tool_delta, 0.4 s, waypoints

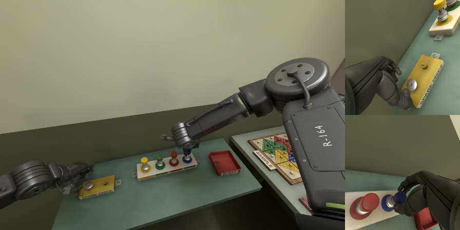R 68 474 412, 0 100 -1, 44 1 90, 28, tips 11 19 104, 20 60 105, 5 60 105, -9 35 47, -18 35 43. L -329 504 287, 0 100 0, -14 0 -99, 23, tips 13 -14 90, 14 -64 92, 5 -37 62, -8 -34 55, -18 -33 50. Base. Camera 1321, 0 56 83, 100 0 0

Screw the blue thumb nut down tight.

R499500500499500382503t501499500i500500500m500502500r500499503l500498503 L501499500500499499501t500501500i500500500m500500499r500500500l500500500 B500500500
